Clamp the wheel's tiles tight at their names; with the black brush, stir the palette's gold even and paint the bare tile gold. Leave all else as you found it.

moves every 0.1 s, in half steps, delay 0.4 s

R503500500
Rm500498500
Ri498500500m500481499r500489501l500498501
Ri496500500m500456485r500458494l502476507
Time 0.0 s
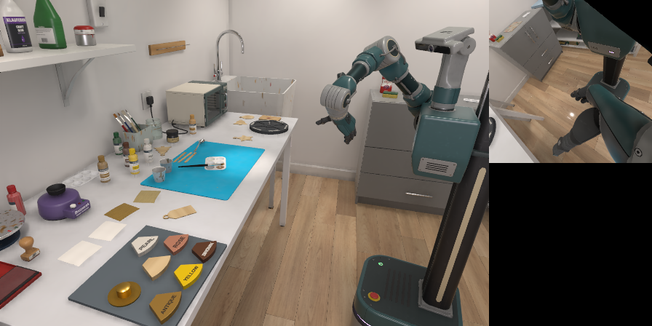C525 R582599531475562574593536501096t515488623i521606624m504606625r487607622l472604602e621534548

Ri495500500m502445462r502437467l506446496
Rm502460457r503450448l507439468
Ri498500500m502483470l505462455
Rl501489465
Rm500499494l500501487
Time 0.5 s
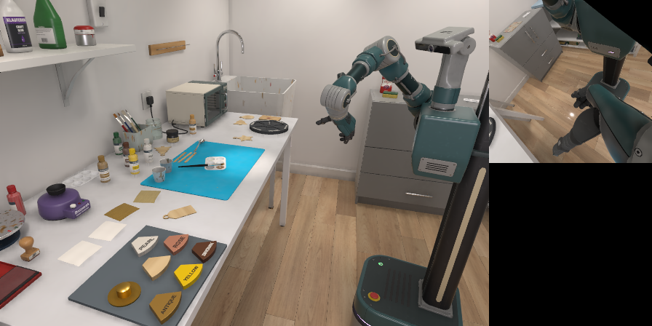C525 R582599531475562574593536501080t515488623i517606624m504560609r488561613l474576609e621534548

Rm500500495r500500498l501500496
R501494498r500501496l501501497
R501482498l500501497e500484500
R503466500r500501497e499466502
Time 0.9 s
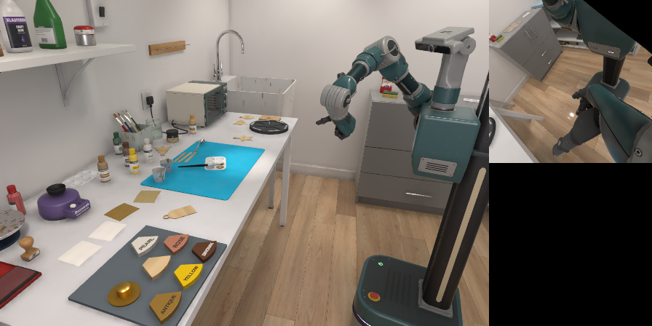C525 R582599531475562574593536501072t515488623i515605624m506543579r490539571l478538564e621534548

R502454501e499456502
R502446501e502454501
R501446498e503456500
R503454500e500458500
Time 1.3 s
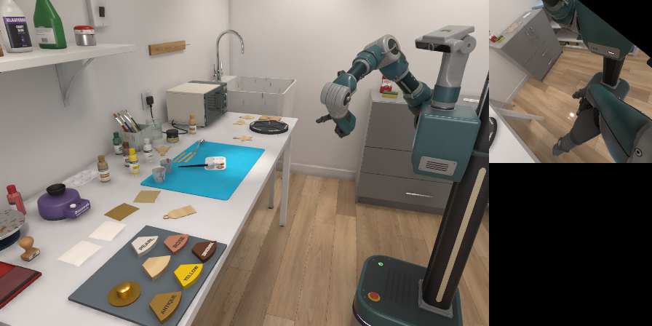C525 R582595531475562574593536501072t515488623i515606624m506544574r490540567l479539560e622531548

R503460500e497460500
R502460501e497458500
R501458498e498458499
R503460500e498460499
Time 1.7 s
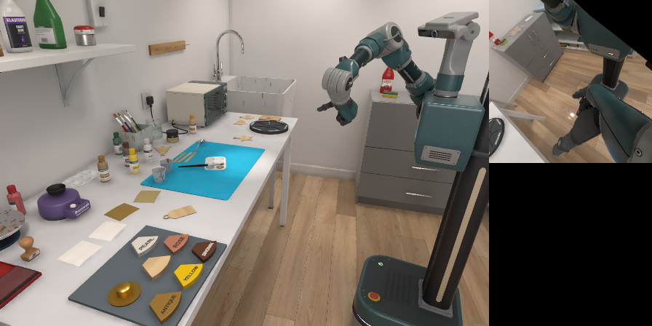C525 R582584531475562574593536501072t515488623i515606624m506544574r490540566l479539560e622521548

R503470500e496464499
Re496478499
hold
hold
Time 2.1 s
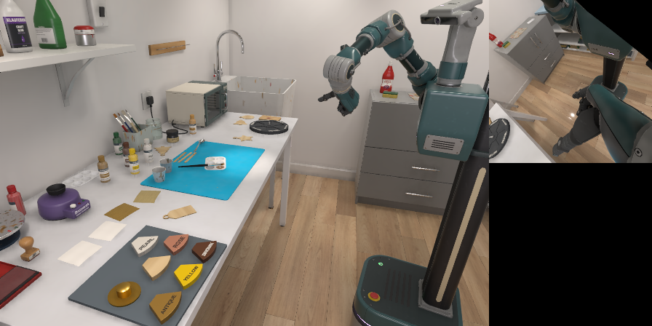C525 R582576531475562574593536501072t515488623i515606624m506544574r490540566l479539560e622512548

hold
hold
R477512510488486503500t500502501i500498501e483518540
R452530521475472506500t500507502i500493502e467538580
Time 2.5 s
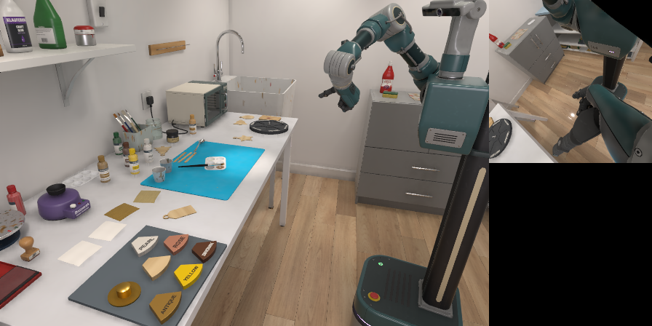C525 R582574531475562574593536501072t515488623i515606624m506544574r490540566l479539560e621509548

R431540531467462507500t500512501i500488501e460558603
R424542531467456510500t500513501i500489501e463572605
R418542529468450513500i499492499e470582603
R417542527469444514500i499498499e481576591
R416540525475438516500i500498499e497556578
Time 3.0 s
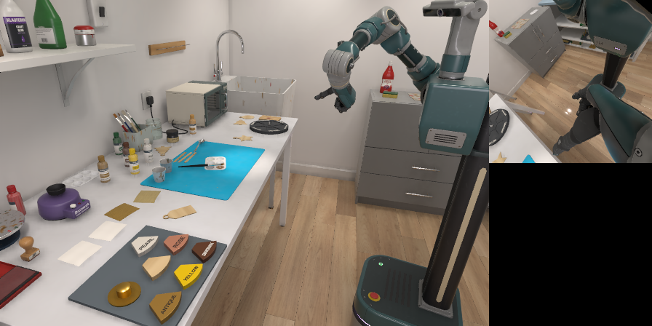C525 R575579533464570562591539509065t515492624i515599626m506544574r490540566l479539560e616516561

R417538520480434517500i501500500
R422538517487430518500t500504500i501489500m500500499r500500499l500500499
R430538513491428518500t500499499i500499500m501500500r500499500
R440538507500426517500t500504500i500496500m501500500r499500500
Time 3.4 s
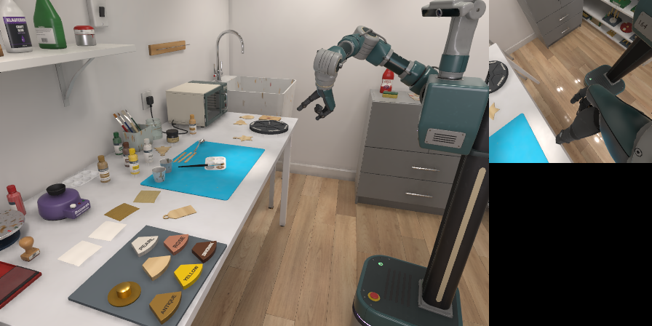C525 R556588538441576527580552530048t515504626i515590625m506544574r490540566l479539560e612531580

R449540501507424518500t500500499i500505500m500500501r500500501
R460542493516422519500l500500501
R471542486521422518500t500499500
R484544478525424516500
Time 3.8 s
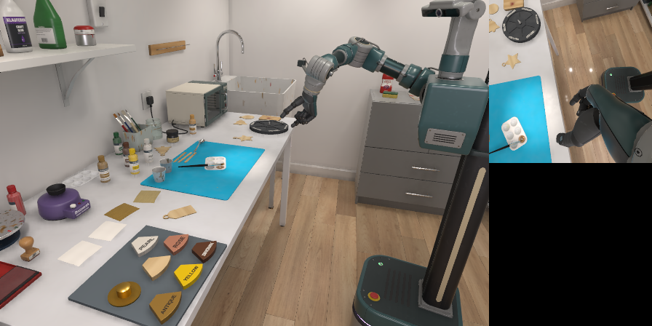C525 R539597540429569486550564558045t515505625i515585625m507544574r490540566l478539559e614540592

R492546471530426517500
R501546466534428518500e499512504
R508546463535430517500e497504498
R513542460538436516500e493504492
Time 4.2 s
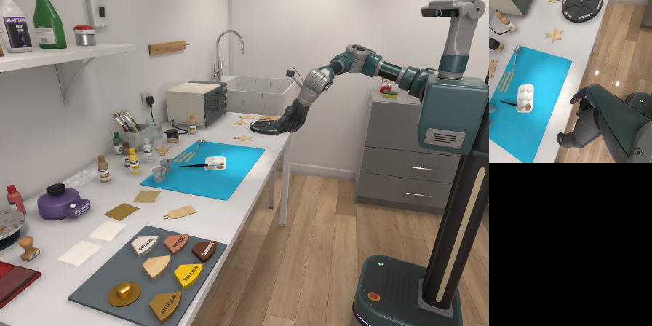C525 R531605538437563455502560580046t515505624i516588625m506544575r490540566l478539560e615546599

R516540459538440516500e491506488
R517536458535444517500e489504484
R517532460532450517500
R518526463531456516500
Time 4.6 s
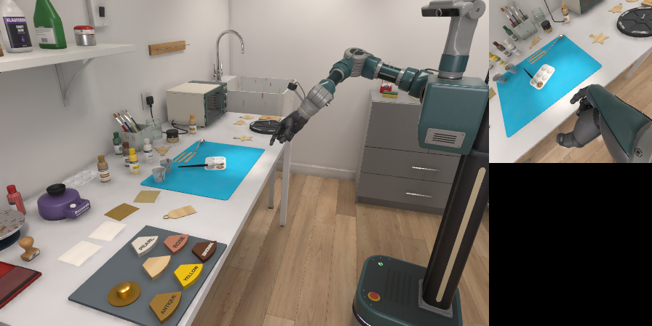C525 R532615531456569442453537580046t515505624i516588625m506544575r490540566l478539560e615548599

R519522469526464515500
R510512480517478510500
hold
hold
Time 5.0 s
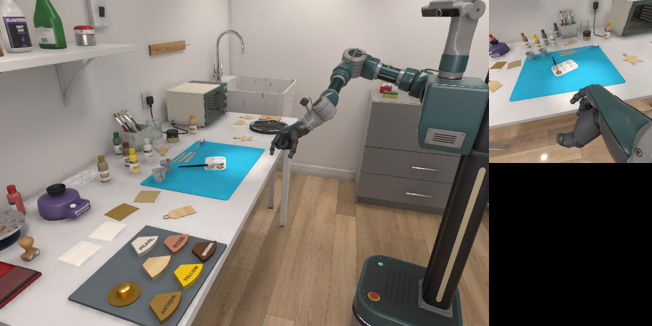C525 R536623523469579446422511561046t515505624i516588625m506544575r490540566l478539560e612549595

hold
hold
hold
R502498497
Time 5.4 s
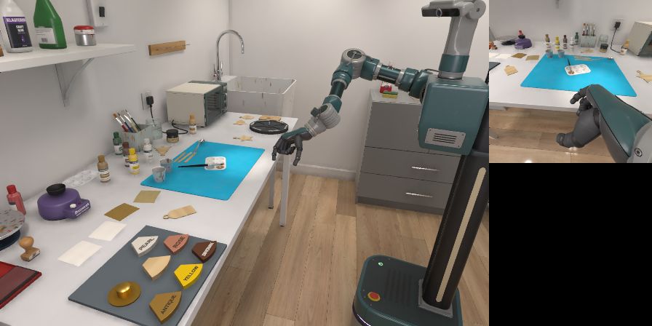C525 R538626519472582451414500550046t515505624i516588625m506544575r490540566l478539560e612549594

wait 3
B501502501
B503507502
B506516504
B510525506
B513533509
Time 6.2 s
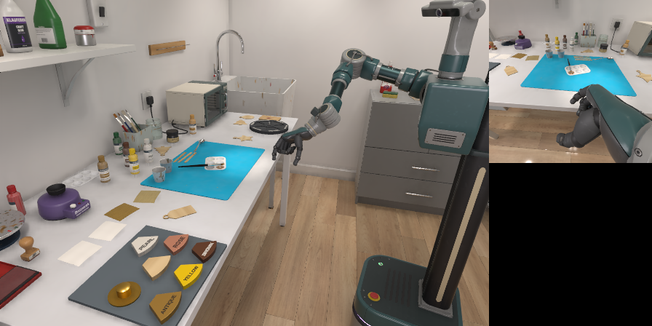C525 R538625519471582451414500550046t515505624i516588625m506544575r490540566l478539560e611549594

B516540511
B519546513
B521552514
B523557515
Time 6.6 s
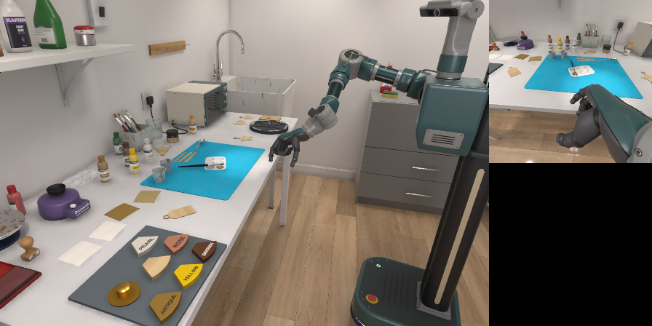C525 R532625512472582450413500549046t515505624i516588625m506544575r490540566l478539560e602549586

B524561516
B525564517
B526566518
B526567518
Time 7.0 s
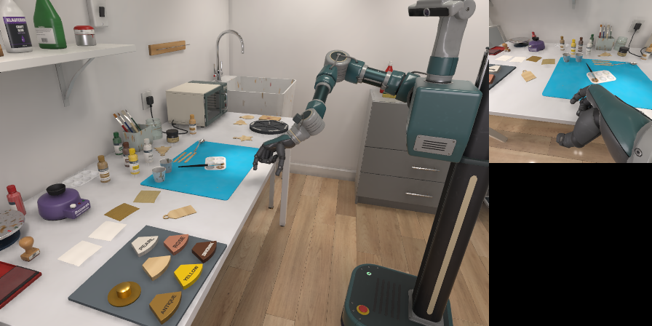C525 R516626492474582449411500546046t515505624i516588625m506544575r490540566l478539560e582549568

B526567518
B525565517
B525563517
B524559516
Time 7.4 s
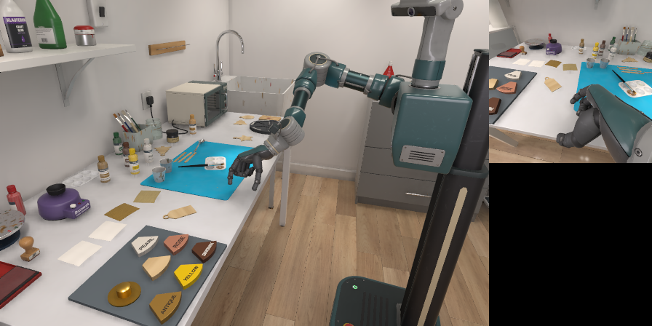C525 R495625464477582448409500541046t515505624i516588625m506544575r490540566l478539560e557549543

B522555515
B519549513
B517543512
B514536510
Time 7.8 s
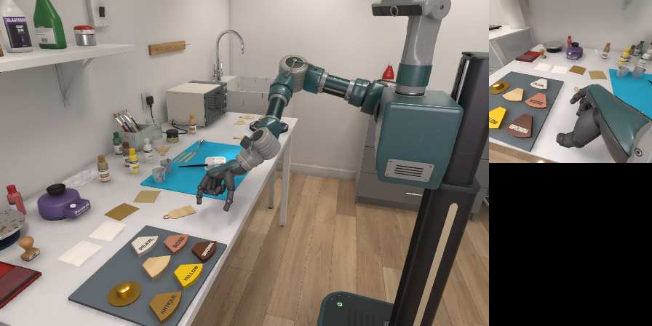C525 R475625435479582447407500537046t515505624i516588625m506544575r490540566l478539560e534549518

B512528508
B508520505
B505512503
hold
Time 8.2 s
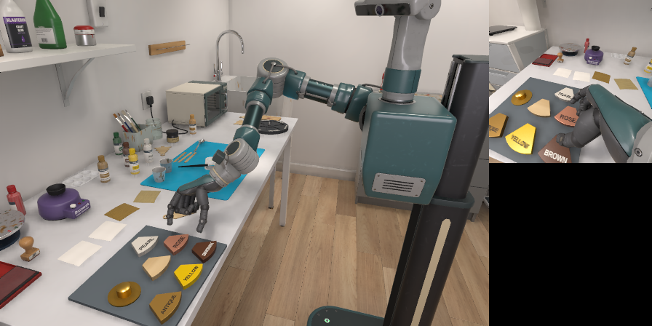C525 R462626413482582446406500533046t515505624i516588625m506544575r490540566l478539560e518549499

hold
hold
hold
hold
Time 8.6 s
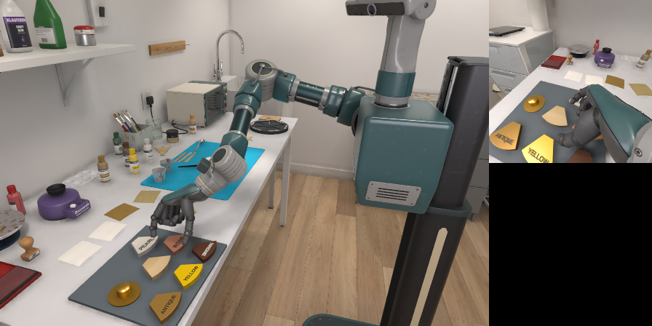C525 R457626404482582446405500532046t515505624i516588625m506544575r490540566l478539560e513549493

R483518480500502500500
R465534463500504500500
R463546459
R471546468e484554465
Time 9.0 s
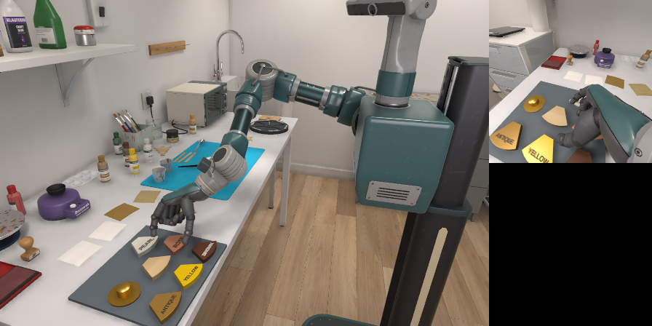C525 R457625405482582446405500532046t515505624i516588625m506544575r490540566l478539560e514549494

R486540482500502503500e491554486
R495528494e497542500
Re499524502
R502504501500500500500
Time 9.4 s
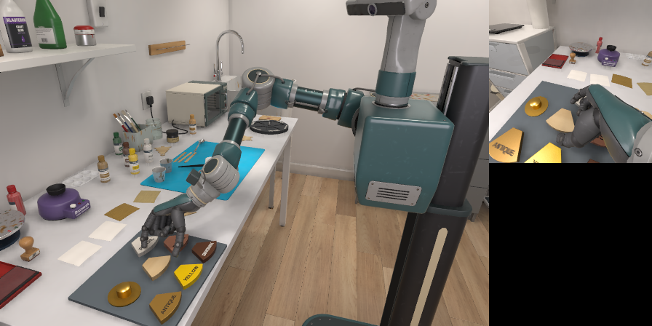C525 R451633399482582446406501533046t515505624i516588625m506544575r490540566l478539560e510557485

hold
hold
hold
hold
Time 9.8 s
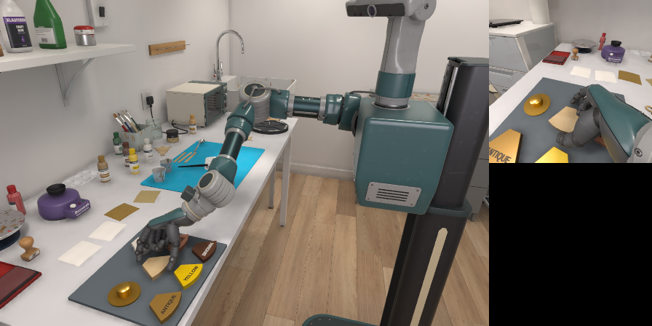C525 R449638397480582446406500534046t515505624i516588625m506544575r490540566l478539560e509563485

hold
R502498501
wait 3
R501500498
R501502498
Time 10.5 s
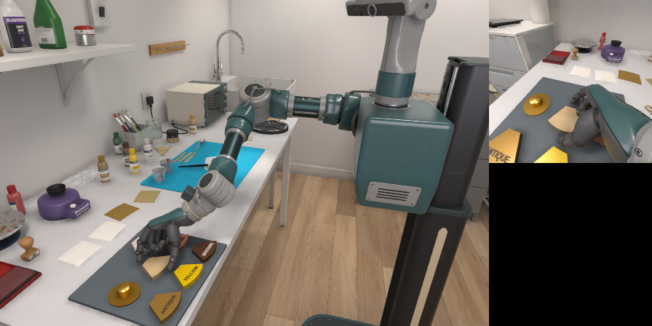C525 R449638398481582446406500534046t515505624i516588625m506544575r490540566l478539560e509563485

R501504498
R503506500
R503506500
hold
R501500498
hold
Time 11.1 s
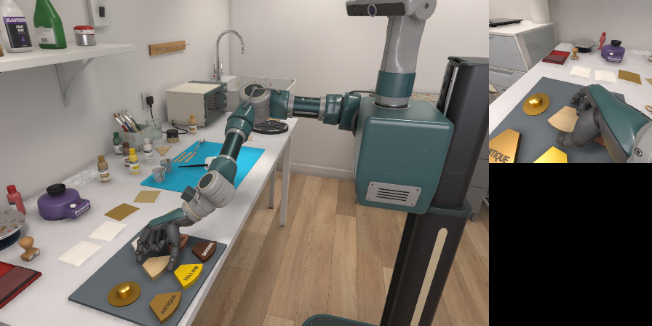C525 R449639397481582446406500534046t515505624i516588625m506544575r490540566l478539560e509564485

R501498498t499500500
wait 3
R502500501t500501500i499497500
R502502501t500507500i499492500
Rt500511500i500488500
R501496498t500511500i500489500
R501472498t499510500i500495500
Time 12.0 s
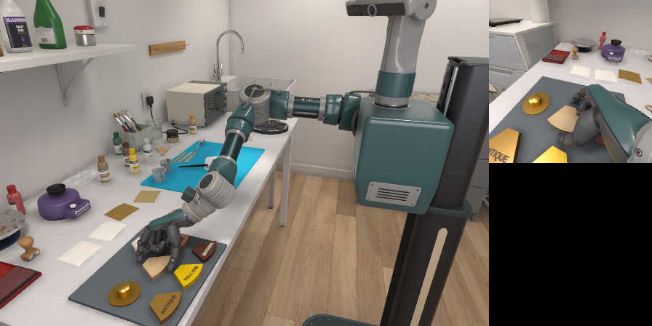C525 R449639398481582446406500534046t515505624i516588625m506544575r490540566l478539560e509564485

R505444504t500500499m500500499r500500499l501500499
R516428525t501504499i501492499m500500497r500500498l501500498
R533432550500498500500t501507499i501488498r500500497l501500497
R545458577500494500500t501509500i501491499m500500497r500500497
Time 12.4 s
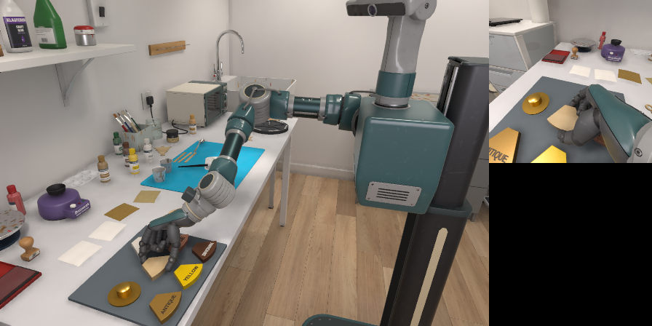C525 R450639398481582446406500534034t515512625i515578625m506544575r490540566l478539560e509564485

R551484591500494500500t500512500i501490499m500500497r500500497l501500497e543476595
R555500597498494499500m500500497r500500497e551484599
R556500595500494500500i501489499m500500497r500500497l500500498
R556500595500492500500t501511499m500500497r500500497l500500498
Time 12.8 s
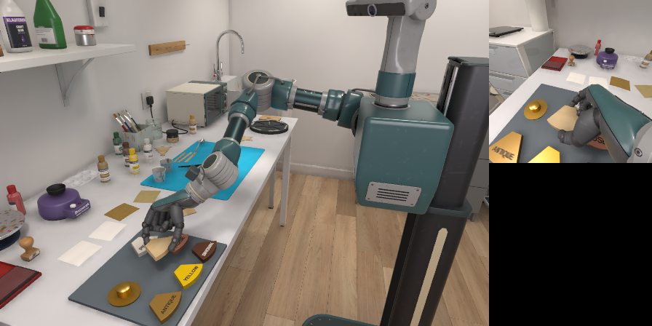C525 R454625405481582446406500533034t515511624i515576625m506544572r490540564l479539558e514553498

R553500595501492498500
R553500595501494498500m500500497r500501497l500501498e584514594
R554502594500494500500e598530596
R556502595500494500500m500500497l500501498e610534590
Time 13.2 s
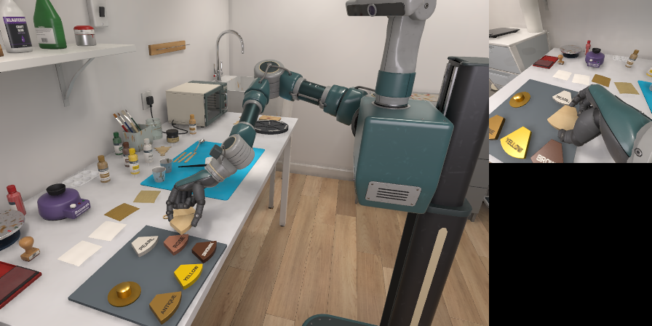C525 R465624426483582445404499529033t515512625i515577626m506544568r491540561l479539555e526551518

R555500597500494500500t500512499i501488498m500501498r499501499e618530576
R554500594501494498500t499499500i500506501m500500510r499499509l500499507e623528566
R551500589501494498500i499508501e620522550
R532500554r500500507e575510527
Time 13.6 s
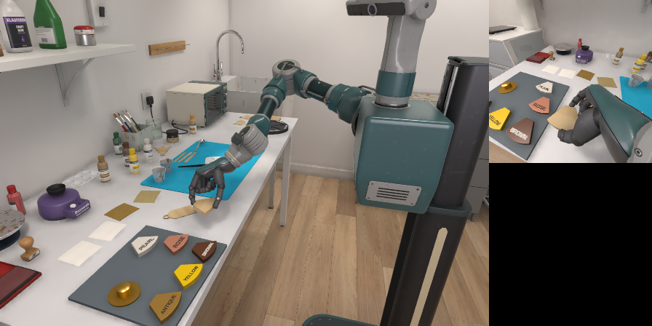C525 R476624447486582444403500524025t516518624i515571625m506544565r491541558l479540552e546555538

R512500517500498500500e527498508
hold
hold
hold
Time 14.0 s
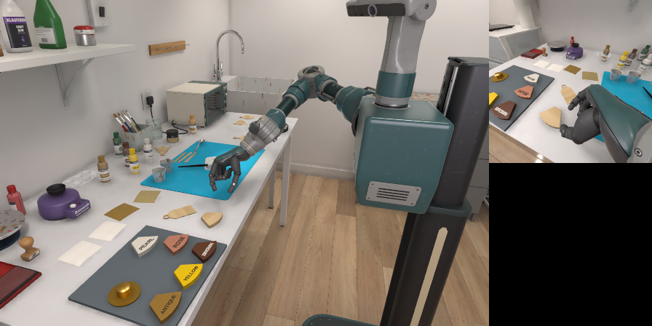C525 R487624467488582444402500521023t515520624i515573625m506543573r490540565l479539558e569560549

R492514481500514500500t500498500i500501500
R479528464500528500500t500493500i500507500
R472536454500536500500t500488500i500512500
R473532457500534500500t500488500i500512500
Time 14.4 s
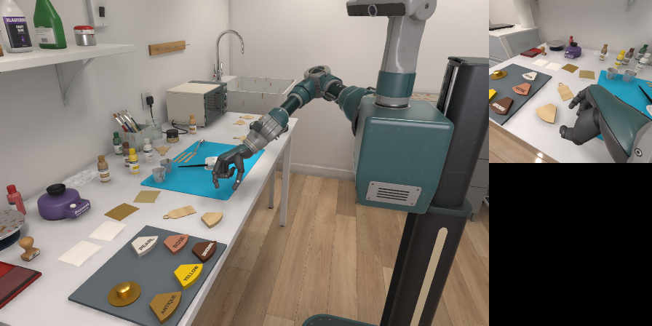C525 R487624467488582444402500520025t515520624i515574625m506544574r490540566l478539559e569559549

R484518471499522502500
hold
R501500498
hold
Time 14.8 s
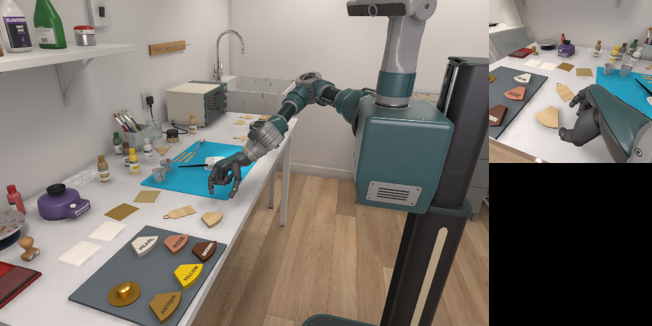C525 R483630461478582447408500539038t515511624i515583625m506544574r490540566l478539559e555568544

hold
hold
hold
hold
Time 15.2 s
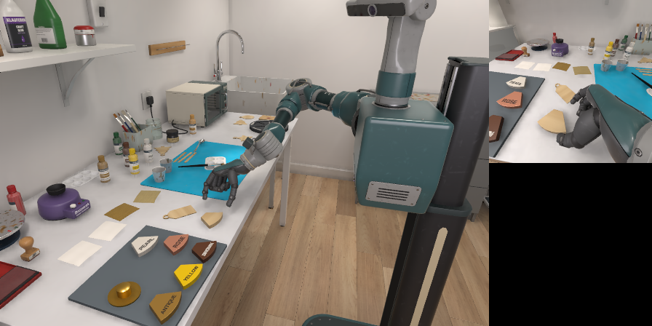C525 R481632459474582448411500545046t515505624i515588625m506544574r490540566l479539559e553569543

R501498496
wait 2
R502500497
hold
R499502494
R491508476
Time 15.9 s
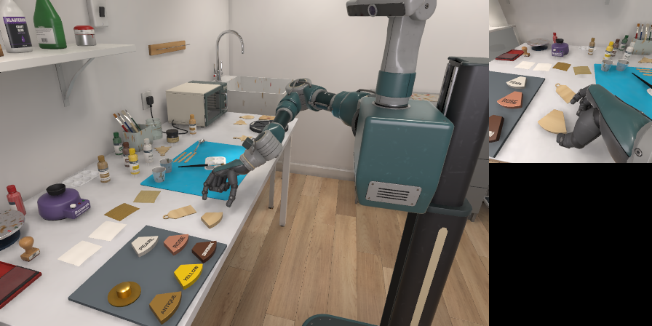C525 R481632458474582448410500545046t515505624i515588625m506544574r490540566l479539559e552570543

R481516458
R481526456e451514468
R487532468503500500500e466516479
R495528484e481516486
R499522494500500500500
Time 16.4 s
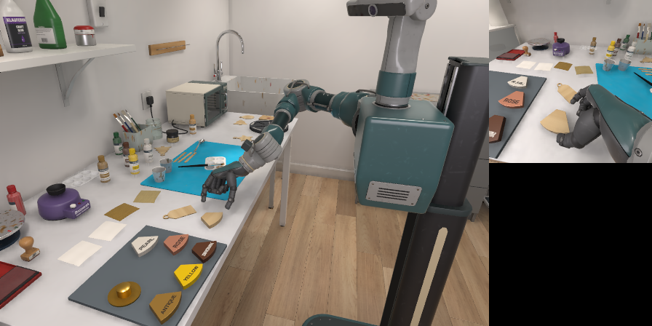C525 R479634454475582448410500544046t515505624i515588625m506544574r490540566l479539559e547571540

R501512498
hold
hold
hold
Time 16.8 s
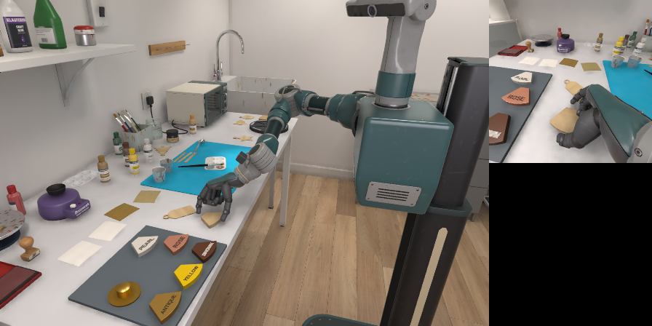C525 R477639450475582449410500544046t515505624i515588625m506544574r490540566l479539559e542575536

hold
R500502497
R500504497
R501504498
R501504498
R501504498
R501500498
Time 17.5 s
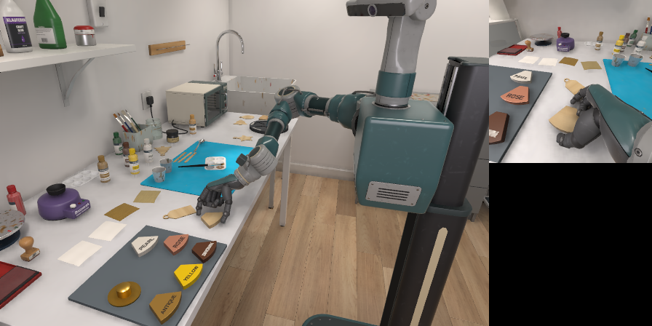C525 R477641450475582449410500544046t515505624i515588625m506544574r490540566l479539559e542575536

hold
hold
R502498497
Rt498500500
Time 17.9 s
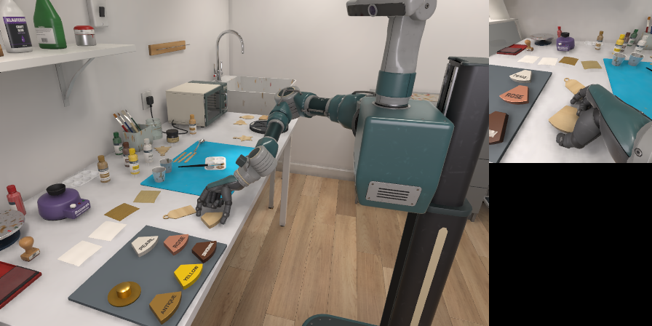C525 R477641450475582449410500544046t516505624i515588625m506544574r490540566l479539559e542576536

hold
Rt500502500i500498500
Rt500508500i500493500
R501498496t500513500i500488500
R501498496502498501500t500512500i500488500
Rt500503500i500497500m500500499
Rt501506500i501494500m500500497r500500497l500500498
R501498498t501508499i502491499l501500497
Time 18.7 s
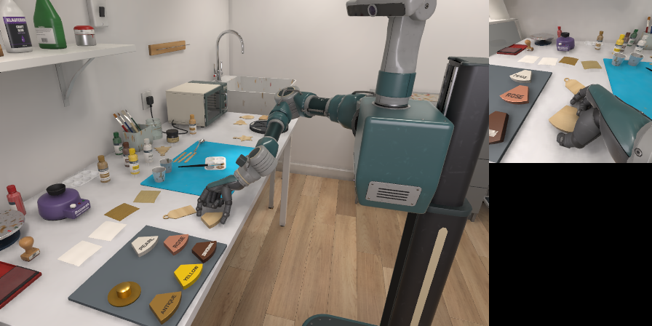C525 R477641450475582449410500544042t515507624i515586625m506544574r490540566l479539559e542576536

R501478498i501491499m500500497r500500497
R503448500t500511499i501489499m500500497r500500497l501501498
R511426516500492500500m500500497r500500497l501501498
R524420538500482500500m500500497r500500497l500500498
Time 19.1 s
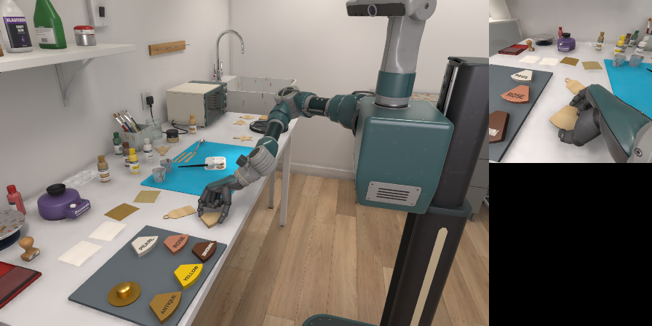C525 R477641450475582449410500543033t515513624i515579626m506544572r490540564l478539558e542575536

R538440566500474500500m500500497r500500497l500500498
R551472586500470500500e627458554
R551494586500474500500m500500497r500501497l500501498e625472544
R543498573500480500500e606486530
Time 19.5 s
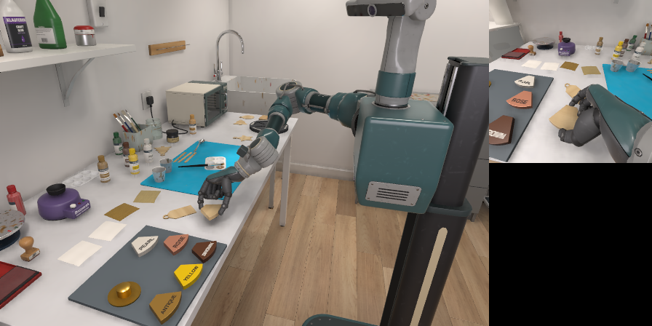C525 R478630452477582448408500540032t515514624i515579626m506544569r490540561l479540555e549566541

R526500545500488500500e566498515
Rt501511499m500501498r500501499l500501499
hold
hold
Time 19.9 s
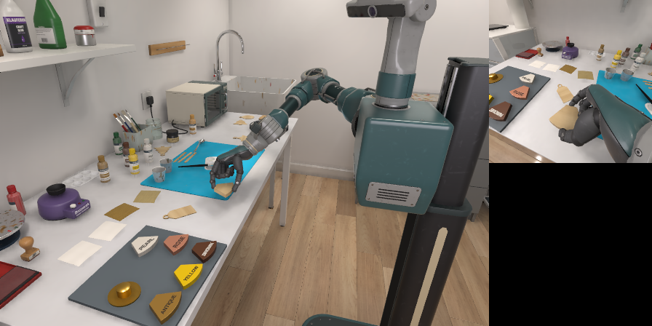C525 R488624469487582444403499522032t515514624i515579626m506544565r490541558l479541552e574560550

Rr499501499
B500499500
B500496499
B500492499
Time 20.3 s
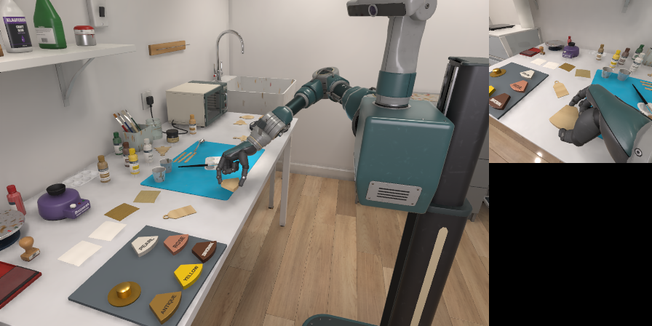C525 R490624473489582444402499519033t515514624i515579626m506545563r490542556l478542551e577560551

B501488499
B501484499
B501481498
B501477498
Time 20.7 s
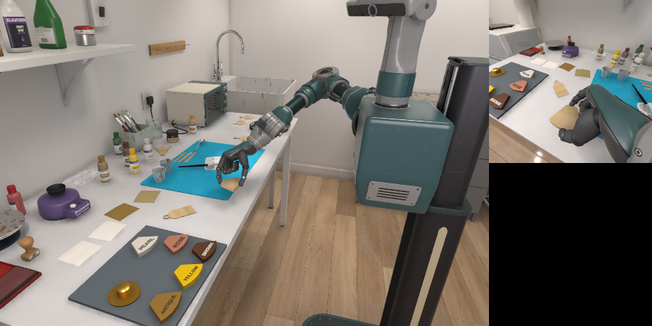C525 R491624475489582444402499519033t515514624i515579626m506545563r490542556l478542551e578560553

B501474497
B501470497
B502467497
B502464497
